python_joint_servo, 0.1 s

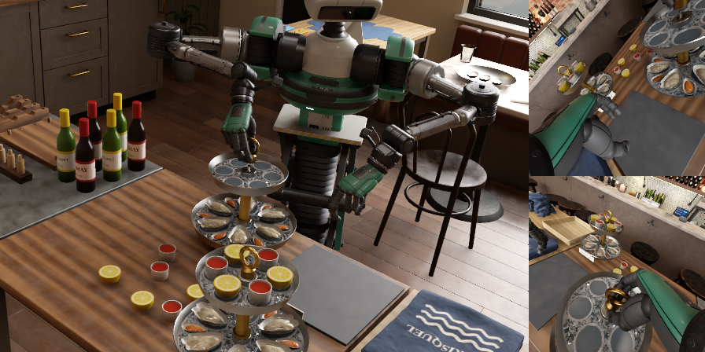R joints 102 69 -97 135 -122 66 -89, 432 -139 276, 6 32 -95, 98 -18 0, 22, tips 15 27 124, 23 64 126, 6 63 126, -10 42 56, -22 42 51. L joints 95 52 -98 95 96 -48 -9, 542 144 220, -1 1 -100, -65 76 1, 50, tips 15 -14 125, 24 -79 125, 6 -79 125, -10 -40 66, -21 -39 60. Torso joints 322. Base. Camera 2010 170 1061, -87 -15 -46, -21 97 9
right.servo_j([1.780, 1.208, -1.691, 2.363, -2.122, 1.149, -1.558])
right.gripper.move(0.022)
right.move_thumb(0.015, 0.027, 0.124)
right.move_index(0.023, 0.064, 0.126)
right.move_middle(0.006, 0.063, 0.126)
right.move_ring(-0.010, 0.042, 0.056)
right.move_little(-0.022, 0.042, 0.051)
left.servo_j([1.665, 0.907, -1.703, 1.662, 1.678, -0.838, -0.149])
left.gripper.move(0.050)
left.move_thumb(0.015, -0.014, 0.125)
left.move_index(0.024, -0.079, 0.125)
left.move_middle(0.006, -0.079, 0.125)
left.move_ring(-0.010, -0.040, 0.066)
left.move_little(-0.021, -0.039, 0.060)
torso.move(0.322)
base.move(0.000, 0.000, 0.000)

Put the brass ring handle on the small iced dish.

right.servo_j([1.829, 1.193, -1.740, 2.357, -2.119, 1.153, -1.554])
right.gripper.move(0.007)
right.move_thumb(0.017, 0.041, 0.121)
right.move_index(0.022, 0.056, 0.123)
right.move_middle(0.006, 0.057, 0.123)
right.move_ring(-0.010, 0.043, 0.056)
right.move_little(-0.021, 0.042, 0.051)
left.servo_j([1.666, 0.908, -1.703, 1.663, 1.678, -0.839, -0.148])
left.gripper.move(0.051)
left.move_thumb(0.015, -0.014, 0.124)
left.move_index(0.024, -0.079, 0.126)
left.move_ring(-0.010, -0.040, 0.065)
